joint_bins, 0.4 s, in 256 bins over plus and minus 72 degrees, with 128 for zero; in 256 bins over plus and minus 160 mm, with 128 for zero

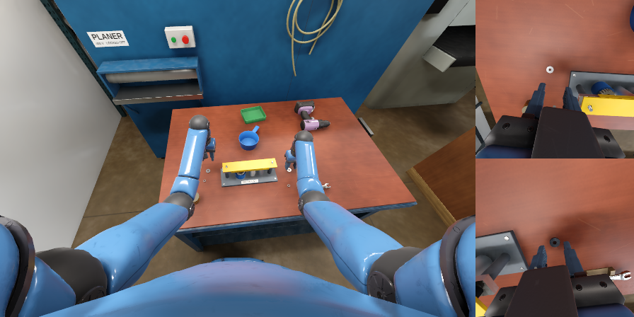R joints 8 31 59 0 -90 -14, 610 -289 41, 0 0 -100, 11 -99 0, 36. L joints -7 30 77 0 -107 7, 604 148 136, 0 0 -100, -1 -100 0, 38. Torso joints 830. Base. Head 0 55. Camera 102 0 845, 57 0 -82, 0 -100 0

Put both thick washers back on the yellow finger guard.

128 128 128 128 128 128 97 131 126 107 128 151 135 102 128 128 128 128 128 128
